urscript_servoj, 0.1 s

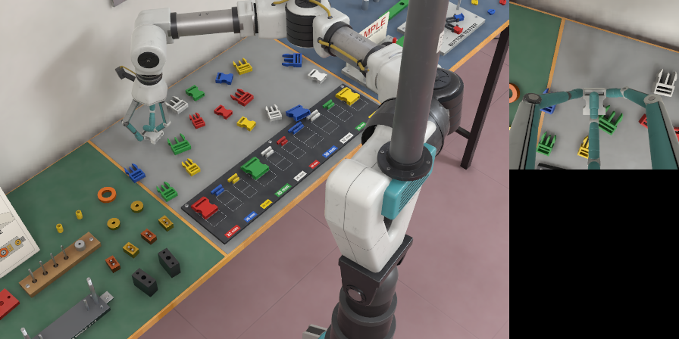R joints 84 23 -86 65 -102 81 -26, 680 -56 50, 13 2 -99, -36 -93 -6, 34, tips 0 -27 200, 24 15 200, 14 -8 183. Torso joints 349. Camera -310 765 1362, 41 -51 -76, -79 -61 -1
servoj([1.4691, 0.3961, -1.5014, 1.1281, -1.7757, 1.4185, -0.4620])
rq_move(205)
set_thumb([0.000, -0.027, 0.200])
set_index([0.024, 0.015, 0.200])
set_middle([0.014, -0.008, 0.183])
set_torso([0.349])

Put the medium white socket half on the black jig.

servoj([1.4576, 0.5922, -1.5060, 1.3907, -1.7740, 1.4362, -0.3520])
rq_move(227)
set_thumb([0.000, -0.021, 0.198])
set_index([0.016, 0.004, 0.197])
set_middle([0.013, -0.008, 0.183])
